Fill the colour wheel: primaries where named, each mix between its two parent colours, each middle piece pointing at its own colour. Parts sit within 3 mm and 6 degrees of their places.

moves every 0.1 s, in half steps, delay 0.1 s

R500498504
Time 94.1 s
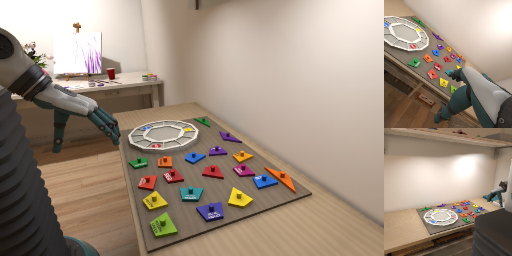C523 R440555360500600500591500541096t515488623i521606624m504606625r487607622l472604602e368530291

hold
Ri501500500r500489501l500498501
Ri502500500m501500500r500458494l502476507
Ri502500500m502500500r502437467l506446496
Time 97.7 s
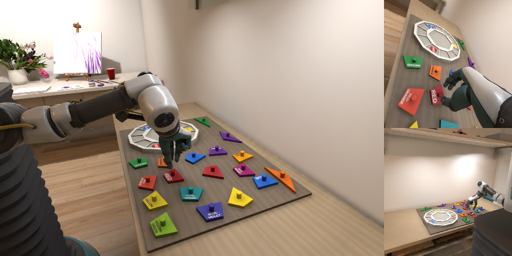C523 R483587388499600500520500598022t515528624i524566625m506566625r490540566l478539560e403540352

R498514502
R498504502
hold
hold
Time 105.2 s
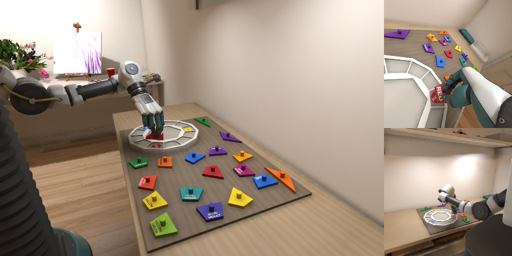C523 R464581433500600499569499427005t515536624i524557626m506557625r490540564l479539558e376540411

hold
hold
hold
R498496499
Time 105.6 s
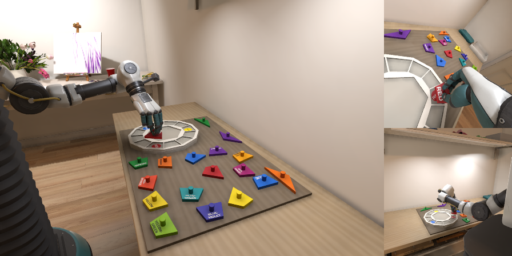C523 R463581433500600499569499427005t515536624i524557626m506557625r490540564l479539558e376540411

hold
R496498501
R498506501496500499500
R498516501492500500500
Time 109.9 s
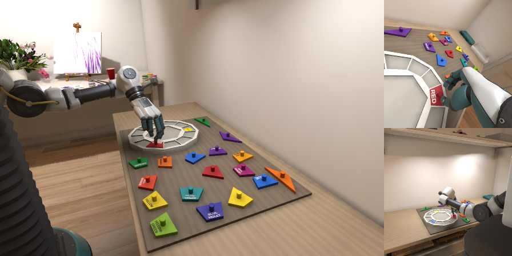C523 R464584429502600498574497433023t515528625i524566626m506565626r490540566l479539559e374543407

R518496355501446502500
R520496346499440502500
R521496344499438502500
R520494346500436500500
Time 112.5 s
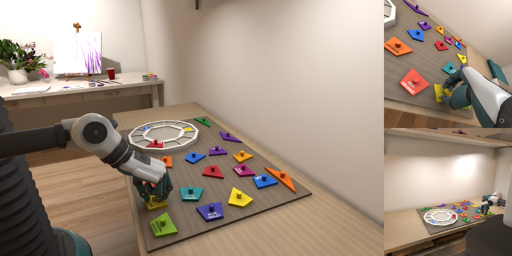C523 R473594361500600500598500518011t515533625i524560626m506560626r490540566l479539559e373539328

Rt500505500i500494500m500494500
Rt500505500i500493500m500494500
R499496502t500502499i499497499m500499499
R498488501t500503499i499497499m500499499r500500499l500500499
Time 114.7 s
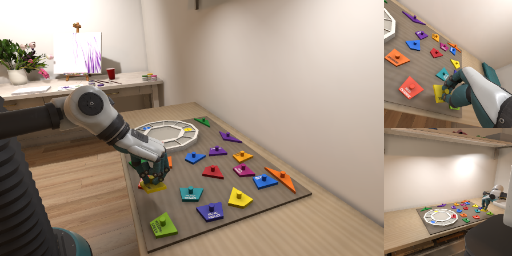C523 R473581362500600501598500518005t515536625i524556626m506555626r490540564l479539558e377531320

B500493511
B499485524
B499476537
B499468549
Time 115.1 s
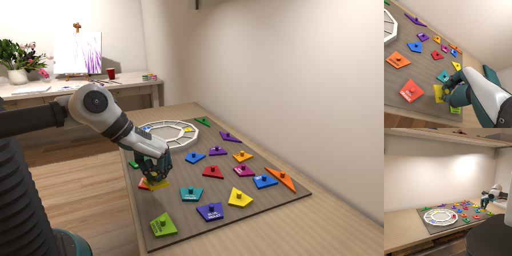C523 R476580366500600500597500522005t515536625i524556626m506555626r490540564l479539558e384530320

B500461558
B500456566
B500454570
B501452573
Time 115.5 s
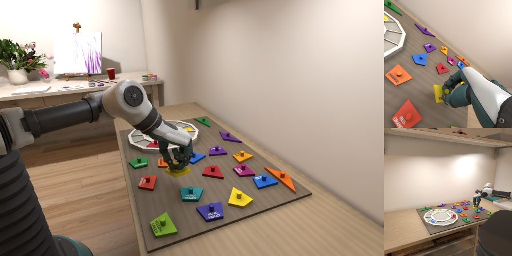C523 R491581381500600501592500538005t515536625i524556626m506555626r490540564l479539558e409530321

B501452573
B501453572
B500457568
B500462560
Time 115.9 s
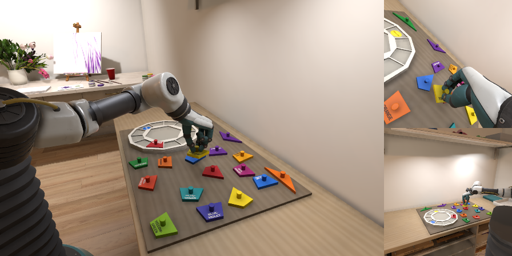C523 R504581405500600500582500557005t515536625i524556626m506555626r490540564l479539558e435531329

B500466552
B499473540
B499482527
B500491515
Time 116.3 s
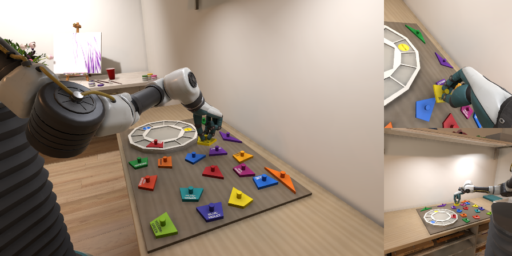C523 R510581421499600500574500567005t515536625i524556626m506555626r490540564l479539558e451531336

hold
hold
hold
hold
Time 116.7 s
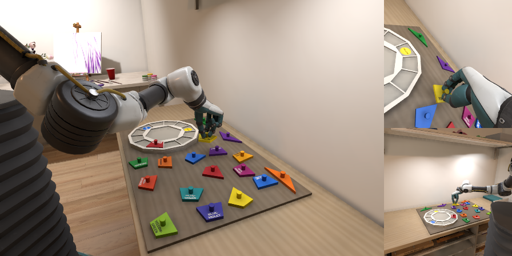C523 R509580424500600500573500569005t515536625i524556626m506555626r490540564l479539558e451531336

hold
hold
hold
R496496501
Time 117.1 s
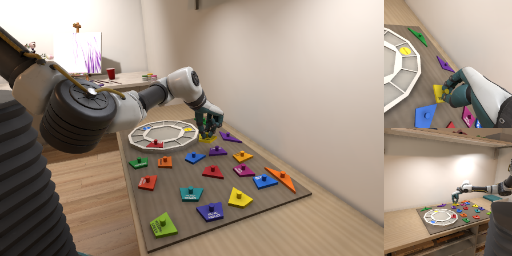C523 R510581424500600500573500568005t515536625i524556626m506555626r490540564l479539558e452531336

hold
hold
hold
R495498510500506500500
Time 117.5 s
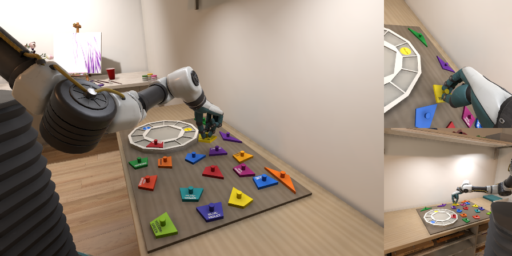C523 R510581424500600500573500569005t515536625i524556626m506555626r490540564l479539558e451531336

R488498526500514497500
R477500558503530495500
R465502590503544492500
R455504618503556492500
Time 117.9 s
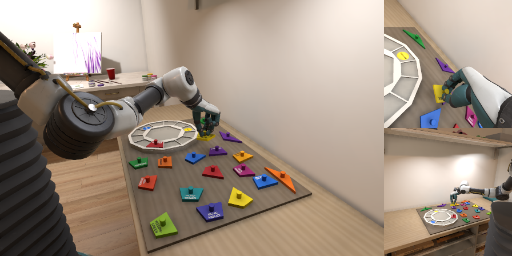C523 R507581432502600502583497555005t515536625i524556626m506555626r490540564l479539558e443543350

R450504630505564490500
R446502636506568489500
R447502633506566489500
R452498618506558492500
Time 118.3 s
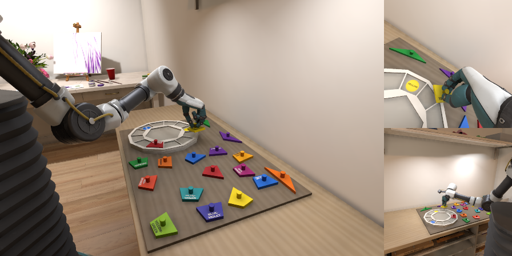C523 R498583457509600503598491516005t515536625i524556626m506555626r490540564l479539558e423549386

R462498595506546492500
R475502559505530493500
R485510532504516496500
R492514509
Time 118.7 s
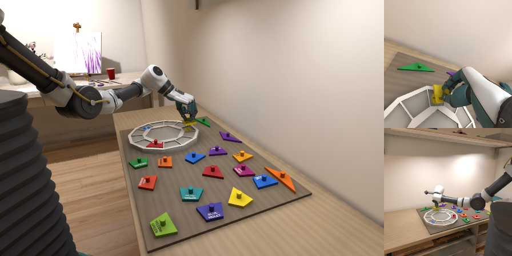C523 R493584471514599504599487493005t515536625i524556626m506555626r490540564l479539558e417543403

R496514504
R497512500500500500500
R497510500
R499506499
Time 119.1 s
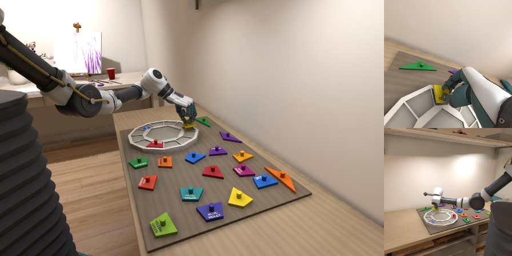C523 R493587471514599504599487492005t515536625i524556626m506555626r490540564l479539558e417543404

hold
hold
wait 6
R496496498
hold
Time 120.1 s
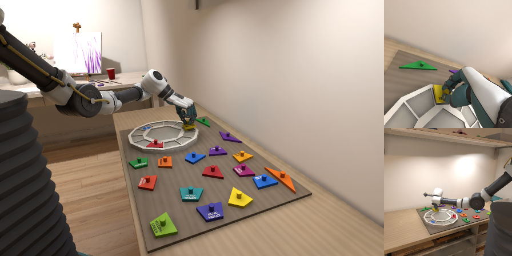C523 R493588471514599504599487492005t515536625i524556626m506555626r490540564l479539558e417543404

hold
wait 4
R500500497500502500500
R502506496500504500500
R502508496
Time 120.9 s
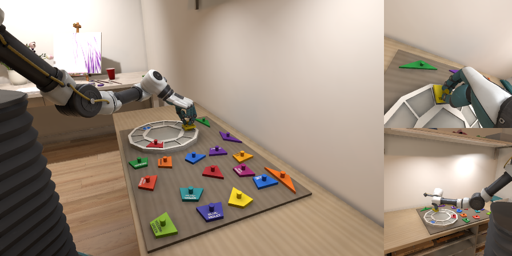C523 R493588471513599504599487491005t515536625i524556626m506555626r490540564l479539558e417543404

R497506497
R492502497
R489502496500502503500
R496502498495502512500
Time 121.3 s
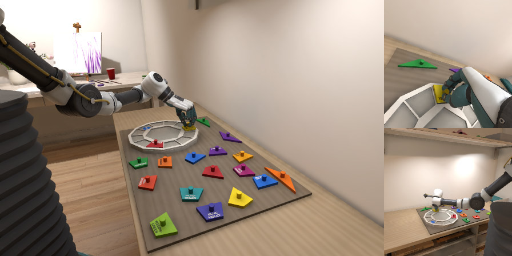C523 R492590470513599504599487490005t515536625i524556626m506555626r490540564l479539558e416543403

R504502502492500521500
R504502502493498519500
hold
hold
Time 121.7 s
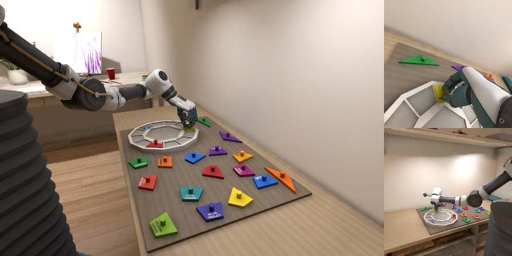C523 R493591471502600500600498491005t515536625i524556626m506556626r490540564l479539558e420539407

hold
Rt501501499i500498499m500499499
R499494499t499500500i500499500m500500501
Rt500498500i500502500m500502500
R497492500t500496500i500505500m500505500
R497488500t500490500i500513500m500511499r500500501
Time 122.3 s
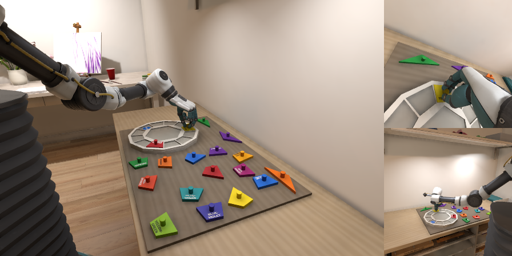C523 R493591471502600500600498491007t515535625i525557626m506557626r490540564l479539558e420539407

R497480500t500493500i499510499l500500501
R499472499t500496500i499505499m500505500r500500502
R499466496500502500500l500500501
R505466488500504500500t500501500i500499500l500500501
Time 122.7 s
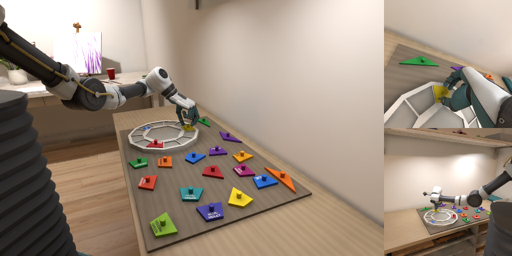C523 R493588471502600500600498491024t515527625i524567625m506566626r490540565l479539559e420539407

R515470471500506500500
R537480436500514500500
R555490403500522500500
R574496376500528500500
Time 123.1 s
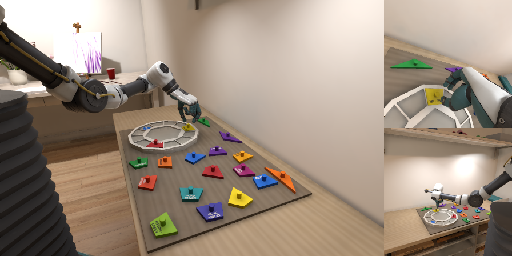C523 R497583463502600500599498485023t515528625i524566626m506566626r490540566l479539559e424542400

R581496362500530500500
R585496358501532501500
R584496356501532501500
R585494358499532501500
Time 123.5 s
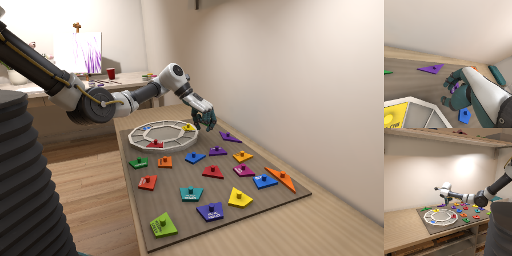C523 R513584438502600500594499466023t515528625i524566626m506566626r490540566l479539559e436543384

R582496358499532501500
R582494360499532501500
R582496358500532500500
R582494360500532500500
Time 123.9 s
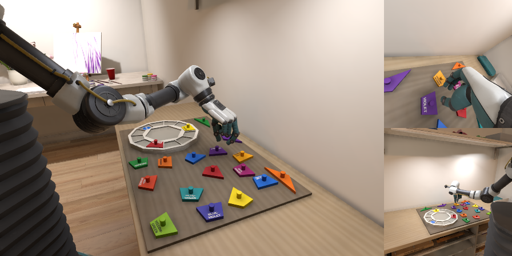C523 R529583411501600500585499447023t515528625i524566626m506566626r490540566l479539559e447538368

R581496362500532500500
R571494378500528500500
R557496399500522500500
R538502431500516500500
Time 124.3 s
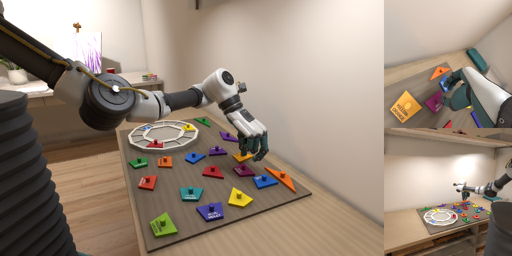C523 R544583387500600500573500432023t515528625i524566626m506566626r490540566l479539559e455530361

R519512462
R505520488
R497524497
R496518498
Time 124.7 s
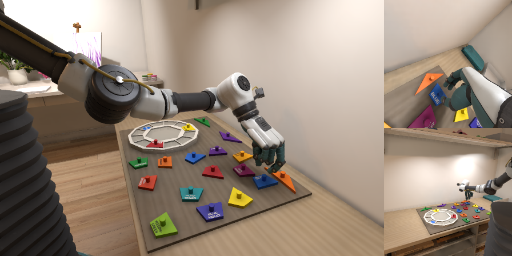C523 R548587380500600500569501428023t515528625i524566626m506566626r490540566l479539559e456529363

R497510500
hold
hold
hold
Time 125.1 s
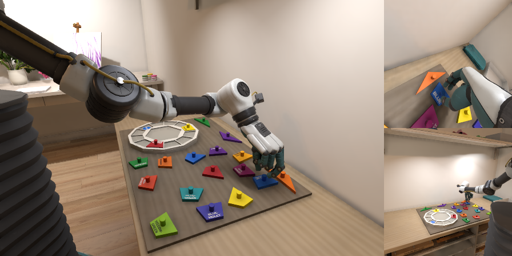C523 R548589380500600500569500428023t515528625i524566626m506566626r490540566l479539559e456529365

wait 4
R495494497
hold
hold
hold
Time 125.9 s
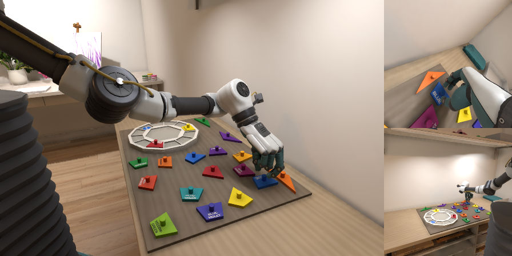C523 R548589380500600500569500428023t515528625i524566626m506566626r490540566l479539559e456529364

R493508498
R492520497
R490526498
R493518498t500506500i500494500m500494500
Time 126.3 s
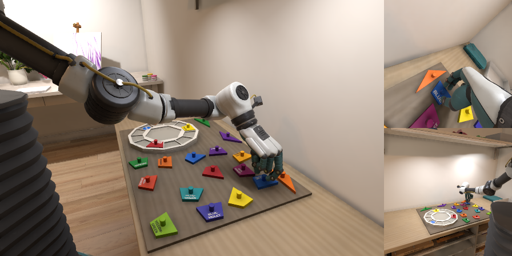C523 R547593379500600500569500428023t515528625i524566626m506566626r490540566l479539559e455530365

R496510498
R496504498t500506500i500494500m500494500
Rt500506500i500494500m500494500
Rt500506500i500494500m500494500
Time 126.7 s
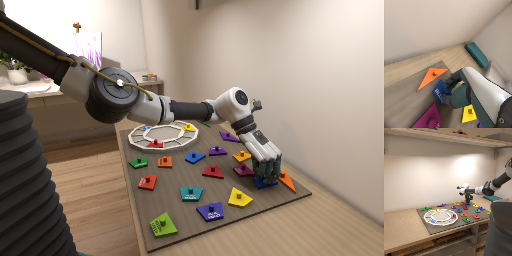C523 R547594379500600500569500428009t515535625i524560626m506559626r490540566l479539559e455530366

Rt500506499i500499499m500494499
R496496498t500501499m500494499
R496486498t501504498i499495498m500499499r500500499
R496472498t501503499i499494499l500500499
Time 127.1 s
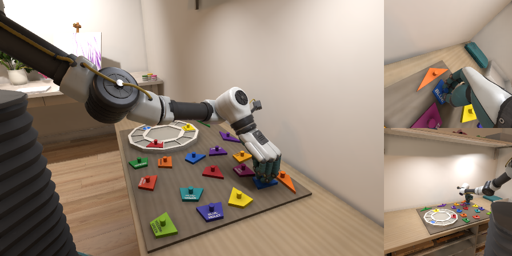C523 R547594379500600500569500428004t514537624i524559626m506552625r490540566l479539559e455530366

R490452506500492500500m500502500r500500498
R478442517500480500500l500500498
R461446534500460500500t501504499
R445460549501444501500
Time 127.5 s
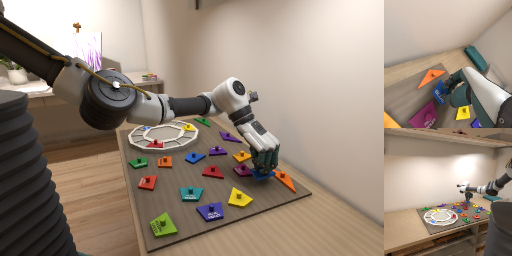C523 R544586383500600500577500437004t514536625i524558626m506554625r490540564l478539558e455531354

R433474560503432503500
R416482577504414504500
R401490593505398503500
R387496608505382503500
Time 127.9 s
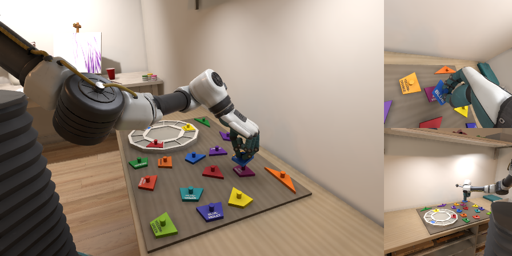C523 R529582396498600501599502484004t514536625i524558626m506554625r490540564l478539557e454527336

R384498611507380502500
R387496611508380503500
R390496608510384502500
R397496604510390502500
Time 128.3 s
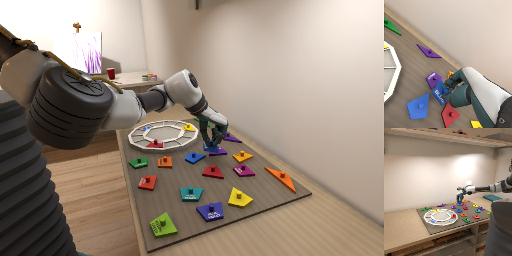C523 R508583416495600502582503557004t514536625i524558626m506554625r490540564l478539557e453525329

R405496598511398501500
R409496594511402501500
R409496594510402499500
R411496592510402499500
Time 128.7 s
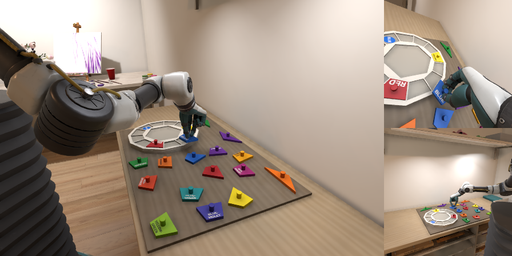C523 R490583434493600503531499595004t514536625i524558626m506554625r490540564l478539557e450533337

R406496596513398499500
R400496599513394499500
R393496605514390498500
R389494609514384498500
